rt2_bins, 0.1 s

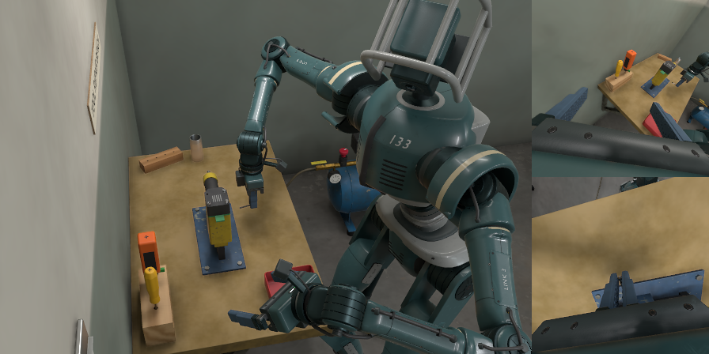R 279 -344 74, -1 0 -100, 26 97 0, 8. L 517 188 337, 35 -80 -50, -92 -40 1, 110. Base. Camera 808 826 1147, -35 -71 -61, -89 45 -1

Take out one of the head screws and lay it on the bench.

0 125 128 116 128 128 128 255 128 128 128 128 128 128 0 128 128 128
